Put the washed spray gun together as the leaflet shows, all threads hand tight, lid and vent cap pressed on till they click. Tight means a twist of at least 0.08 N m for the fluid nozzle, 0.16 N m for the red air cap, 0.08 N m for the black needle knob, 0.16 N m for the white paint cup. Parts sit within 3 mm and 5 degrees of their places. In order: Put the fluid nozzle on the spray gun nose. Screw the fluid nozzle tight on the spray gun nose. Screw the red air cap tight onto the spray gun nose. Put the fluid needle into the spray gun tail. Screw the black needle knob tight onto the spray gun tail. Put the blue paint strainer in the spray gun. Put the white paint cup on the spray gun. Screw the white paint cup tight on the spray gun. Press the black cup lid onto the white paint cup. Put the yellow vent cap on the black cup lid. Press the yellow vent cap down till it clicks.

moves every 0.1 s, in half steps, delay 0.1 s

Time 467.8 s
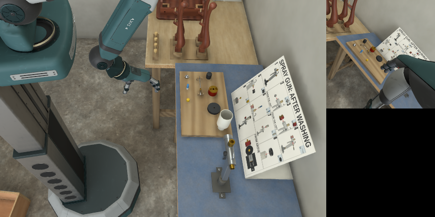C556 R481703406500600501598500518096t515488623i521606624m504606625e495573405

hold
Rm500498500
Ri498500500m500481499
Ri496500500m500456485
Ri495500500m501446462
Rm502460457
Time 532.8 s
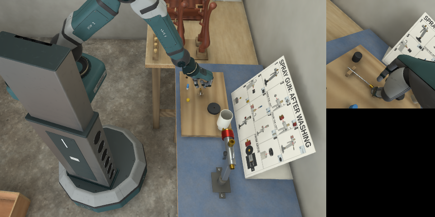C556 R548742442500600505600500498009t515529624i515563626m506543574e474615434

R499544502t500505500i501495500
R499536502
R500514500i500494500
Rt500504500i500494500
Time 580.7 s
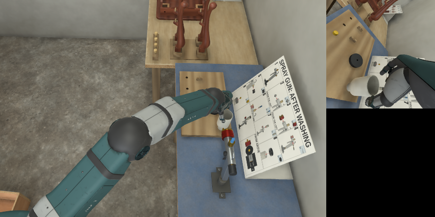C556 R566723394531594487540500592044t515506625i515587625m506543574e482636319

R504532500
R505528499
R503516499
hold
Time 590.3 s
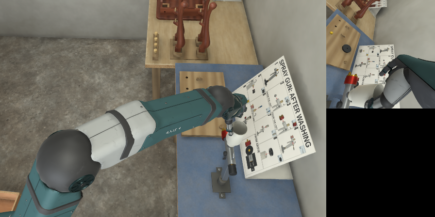C556 R558679360528594483552500585047t516501624i515583625m506543574e463603293

R449500449500502500500t501510500
R449496421500508500500t499502500
R489498440499510502500t498498500
R549502480499508502500
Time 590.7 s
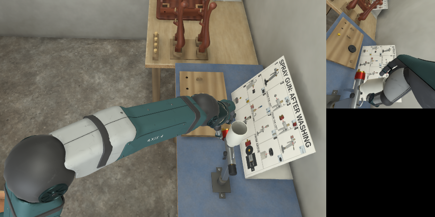C556 R549679350528594482554500584036t517512625i515584625m506543574e455598288

R573504483499510502500
R562504439500516500500
R548502435500514500500i498493501
R547498488500506500500i499488501
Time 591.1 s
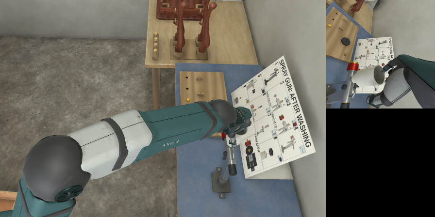C556 R561679343526595480561501580043t515510625i515593625m506543574e459599288

R545500529i500490500
R530504525i500498500
R510500503i501502500
hold
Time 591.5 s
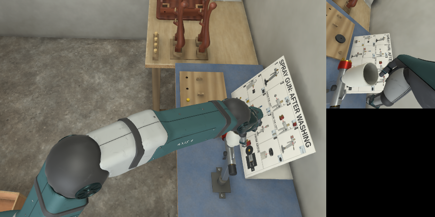C556 R568679346525595480561501579037t515510625i515581626m506543574e466603290

Ri500502500
R509502520500496500500
R521500550500494500500
R500502554500492500500
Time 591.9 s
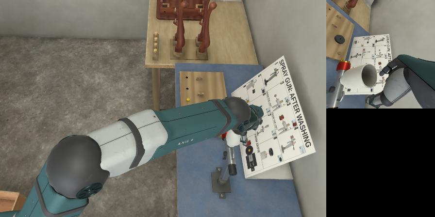C556 R569679348525595480560501580038t515510625i515584626m506543574e466604291

R453502523500492500500
R427498517501490498500
R439496555501486498500t508504501
R456498558500488500500t507507500
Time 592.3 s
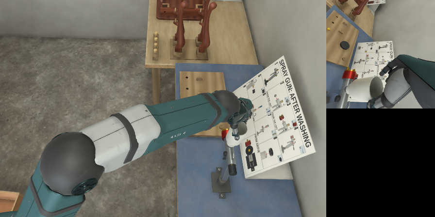C556 R561679355527594482555500584045t512503624i515584626m506543574e464603292

R455502508t504512500
R449500449500502500500t502510500
R449494421500506500500t499502500
R489498440500508500500t498498500
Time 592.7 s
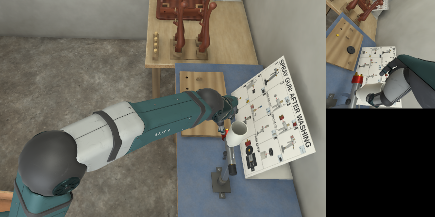C556 R551679354528594482552500585036t518512624i515584626m506543574e458599290

R549504480498508499500
R573504483497508501500
R564504440497514501500t499499500i498497500
R547502437500512500500i498493500
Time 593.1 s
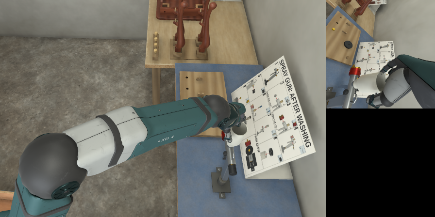C556 R559679348527594480557501582042t516510624i516591625m506543574e458599289

R548498489499504497500i499488500
R553500548499496497500i500490500
R550504576498492499500i500499500
R507502558498490499500i501502500
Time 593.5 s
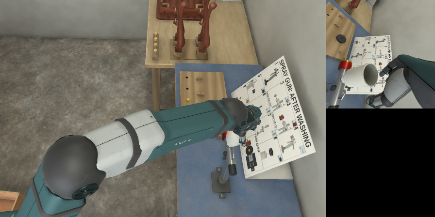C556 R569679349528594479558501581038t515509624i514581625m506543574e465603290

R449498519499490497500
R425496516499490497500
R437498555501486498500t509502501
R453500556501488498500t511505501
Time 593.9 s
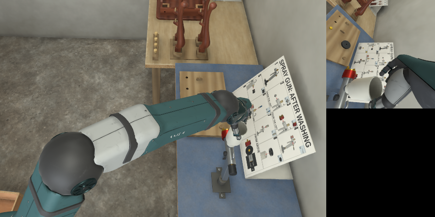C556 R561679355530593481551501586046t507502623i515583625m506543574e464603292

R453502505t510513501
R473502456500502500500t506513500
R520502442500510500500t500503500
R547508460499510502500t497499500
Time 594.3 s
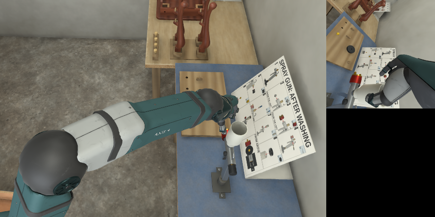C556 R554679355532593482549500587036t519512624i515583625m506543574e458600291

R535510484499506502500t496497500
hold
hold
Rt500505500i500494500
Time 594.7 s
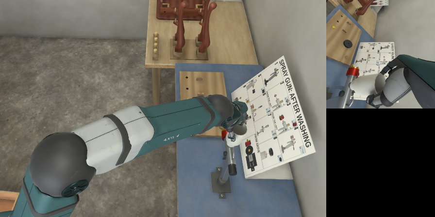C556 R560680351531593480553501585038t516510624i515583625m506543574e461601291

R503502499t500505500
Ri500495500
Rt500504500i500500501
hold
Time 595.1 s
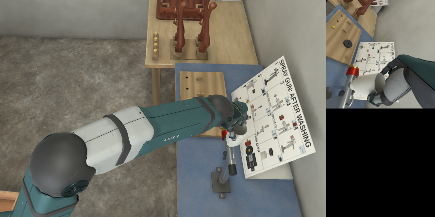C556 R560680351531593480553501585032t516515624i515580625m506543574e461601290

Rt500504500
Rt500505499i501492499
Rt500512498i501485497m500500497
Rt501518497i502479496
Rt501518497m500500497
Rt501520496i502479496m500500497
Rm500500497
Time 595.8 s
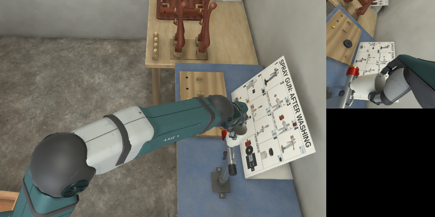C556 R560680351530593480553501585028t516517624i516578625m506543570e461601290

Rm500500497
hold
Rm500500497
R501500498504506505500
R503498499509518512500
R505498499514530520500m500501498
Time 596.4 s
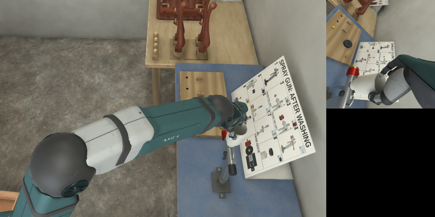C556 R560680351529594480554501584028t515518624i516579625m506543565e461601290

R507498497519538523500
R505498496522542522500
R506498494523544521500t507520496m500501499
R507498492524544519500
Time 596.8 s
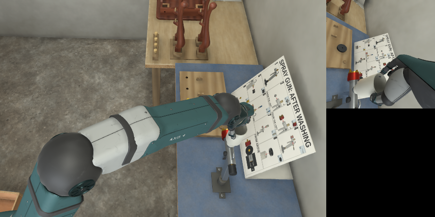C556 R560680351510599488573500568028t510518624i517577625m506544563e463602291

R506498490525544517500t511520496
R504500489524542514500
R504500489523538512500
R503500490518528509500t513519496i499481496
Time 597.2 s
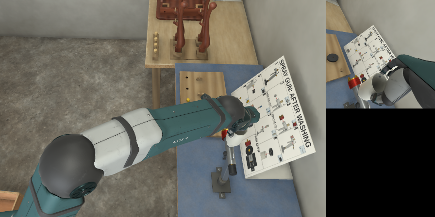C556 R560680351497600505590501543028t509518624i518577625m506545563e464602290

hold
R503500490503506502500t516519496
hold
Rt517520496
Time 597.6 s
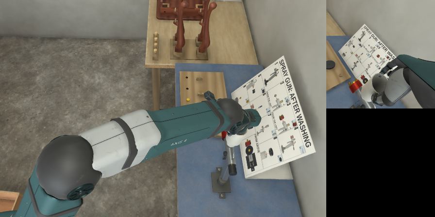C556 R560680352495599513595501532027t508519623i518577625m506545563e463602290

Rt509510500i499490499
Rt499500500i500499500
Rt500498500i500502500
R505500491t500496500i500504500
Rt502488500i499509500m500499503
Rt504489501i498510500m500499507
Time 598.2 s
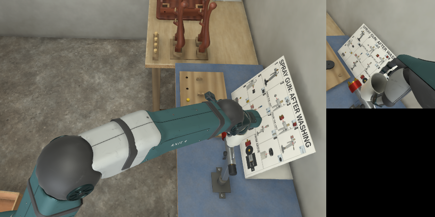C556 R560680351494599514595501532033t508515624i518581626m506545563e463602290

Rt505493501i498504500m500498507
Rt504499500m500500506
R500492504498496499500t503498500i499500500m500500505
R500478516497492498500
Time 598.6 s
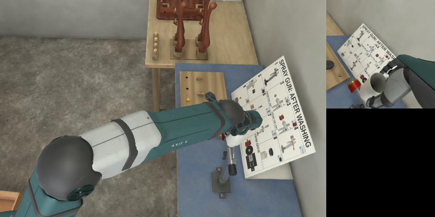C556 R560680351494599514595501531044t513506624i516588626m506543571e464602289

R498486538494482494500t501498500
R496520565490470489500i500501500
R496558589487462487500
R493584601485458486500
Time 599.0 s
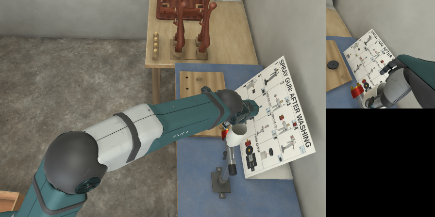C556 R560681360498600507589499546047t515504624i515589626m506543574e465604293

R491596604484456484500
R491600604485454482500
R490602603486456480500
R491606602486458480500
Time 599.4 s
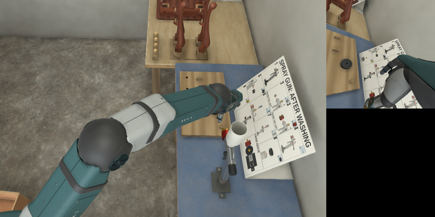C556 R560701381509599495569497572047t515504624i515589626m506543574e473615306

R490606599486458480500
R491606597487460478500
R491608597489460479500
R492610595487460478500
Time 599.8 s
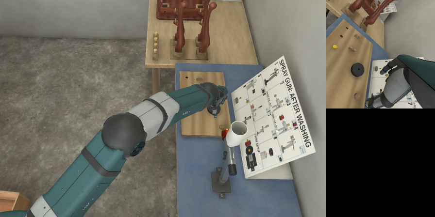C556 R559723401525596490544498590047t515504624i515589626m506543574e479633320

R494602585491466480500
R497588563493474484500
R498560538497484489500
R499528518
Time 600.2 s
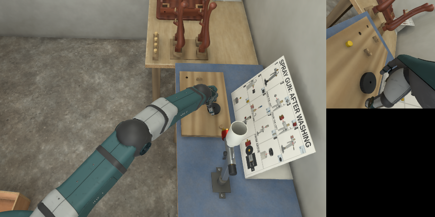C556 R559743416538592489523502597047t515504624i515589626m506543574e482657331

hold
hold
hold
R508522502501500498500
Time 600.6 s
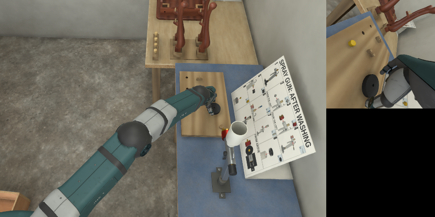C556 R559745417540591490522501598047t515504624i515589626m506543574e482662332

R513540501t500505500i500497500
R512536500501502498500
R504512500t500505500i500496500
Rt500504500i500496500
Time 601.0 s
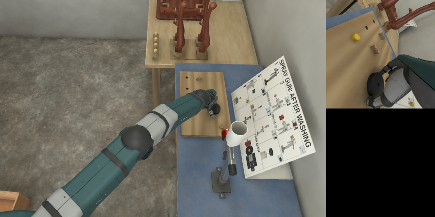C556 R561750418540591491522500597042t515508624i515587626m506543574e482668332

R498500499500500500500t500504500i500496500
Rt500504500i500496500
R500500500t500503500i500496500
Rt501503500i500496500
hold
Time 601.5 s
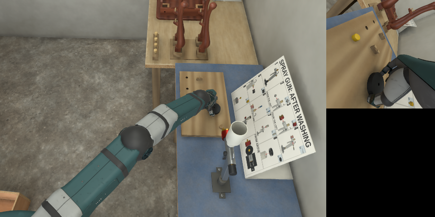C556 R561750418540591491522500597035t515512624i515582626m506543574e482668332

Rt501509499i501491499m500500498
Rt501515498i501486498m500500497
Rt501515498i501485498m500500497
Rt501517498i501483498m500500497
Rm500500497
Rm500500497
Rm500500497
hold
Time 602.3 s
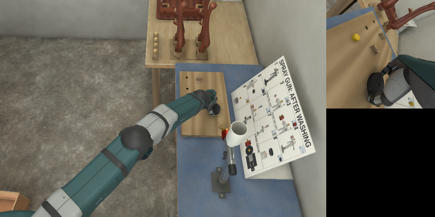C556 R561750418540591491522500597033t515514624i515580626m506544568e482668332

R500496500m500500497
R499474497
R497444489
R493408473500502500500m500501498
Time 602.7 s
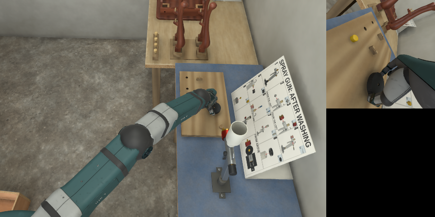C556 R561747417540591491522500597033t515514624i515580626m506544565e482666332

R489386456
R484374444500504500500
R484376437499504502500
R487378432499506502500
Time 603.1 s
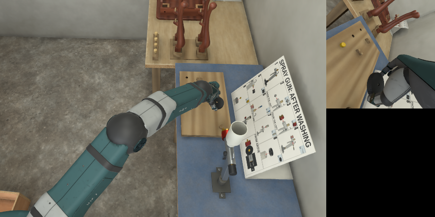C556 R558724408541591491524499597033t515514624i515580626m506545563e479642326

R488378430497506501500
R491378429497506501500
R494378429497506501500
R497382424497508501500
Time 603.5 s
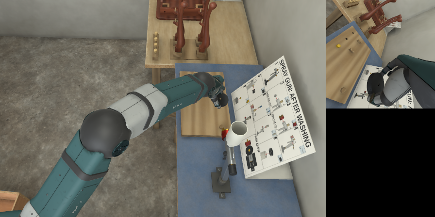C556 R555698393541591489528499596033t515514624i515580626m506545563e472620314

R502388415499510502500
R510402401499514502500
R516420388499516502500
R522442381500518500500
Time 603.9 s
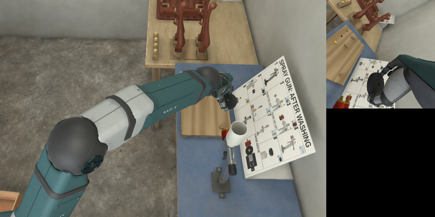C556 R555677375539591486536499593033t515514624i515580626m506545563e463606301

R526464383500520500500
R521496406499516502500
R517520436499512502500t500517498
R511520467
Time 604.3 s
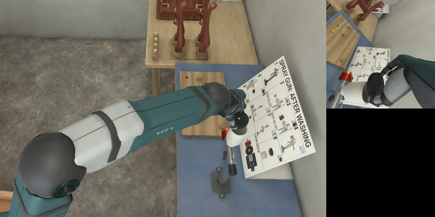C556 R559672354537591481546499589033t515514624i515580626m506545563e458599290

hold
hold
hold
hold
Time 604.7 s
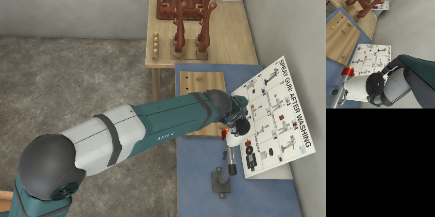C556 R559673351537591481548499588033t514514624i515580626m506545563e458599289

hold
R503500499499502502500
R506500501496502507500
R509502505486494512500
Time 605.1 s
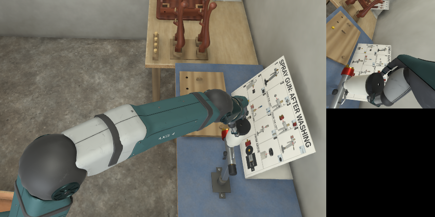C556 R560673351535591480549500587033t514514624i515580626m506545563e458599289

R507506509477486514500
R505510508483488509500
R501512503
R496508495500500500500
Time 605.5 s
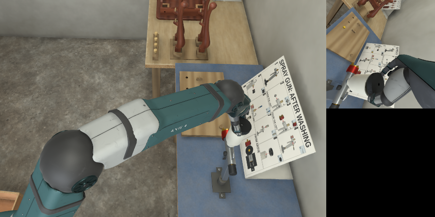C556 R561675352530591472542514590033t514514624i515580626m506545563e464603293

R493504491504504498500
R497504493514510492500
R499508495519514488500
R499506497515510490500
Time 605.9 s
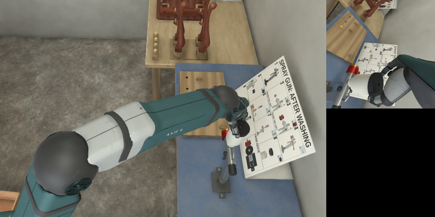C556 R560676351532592476546507588033t514514624i515580626m506545563e462602291

hold
hold
hold
R500508500
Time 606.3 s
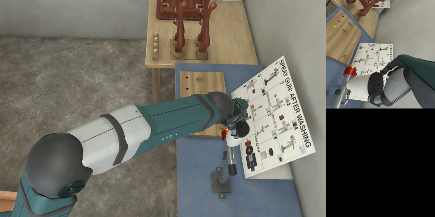C556 R560677351534592480549501587033t514514624i515580626m506545563e460600290

R500516500
R500520500
R500520500
R502520501
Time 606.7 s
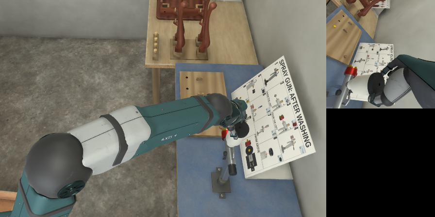C556 R560678351535592480549500587033t513514624i514580625m506545563e460600290

hold
hold
R503502499
R503492499
R503492499
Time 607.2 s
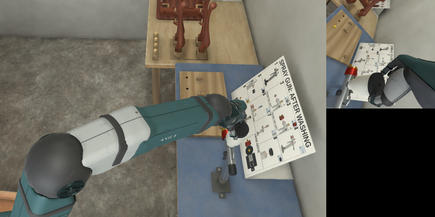C556 R560678351535592480549501587033t513514624i514580625m506545563e460600290

hold
R500494500
hold
Rt500513498i501488498
Rt500505500i500496500
Rt500499500i500501500
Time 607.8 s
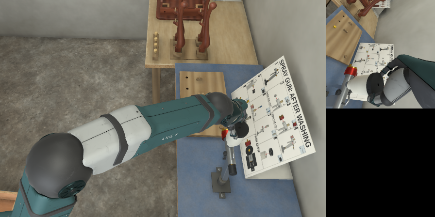C556 R560678351534592480549501587034t515513625i515580626m506545563e460600290

Rt500497500i500503500
Rt500495500i500505500
Rt500491500i500509500m500499505
Rt500493500i500507500m500498507
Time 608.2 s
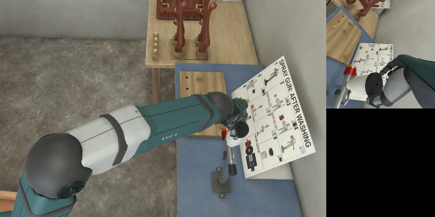C556 R560677351534592480549501587040t515509625i515584626m506545563e460600290

R500502500t500497500i500503500m500499507
R499498502m500500506
R490486513500498500500m500501504
R477480526500494500500t500504500i500496500m500501503
